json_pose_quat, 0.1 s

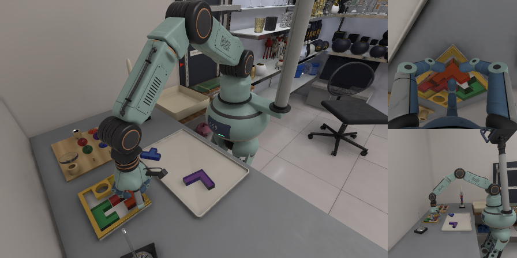R 591 107 33, 2 -4 -100, 96 29 1, 31, tips 0 -23 132, 20 11 132, -21 11 133. Base. Camera 696 496 542, -55 -61 -57, -74 68 -2
{"arm": {"position": [0.591, 0.107, 0.033], "rotation": [0.018, 0.596, 0.803, -0.011], "gripper": 0.031, "thumb": [0.000, -0.023, 0.132], "index": [0.020, 0.011, 0.132], "middle": [-0.021, 0.011, 0.133]}, "base": [0.000, 0.000, 0.000]}

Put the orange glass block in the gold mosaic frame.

{"arm": {"position": [0.591, 0.107, 0.029], "rotation": [0.019, 0.596, 0.803, -0.010], "gripper": 0.016, "thumb": [0.000, -0.008, 0.123], "index": [-0.002, 0.002, 0.117], "middle": [0.001, -0.001, 0.115]}}
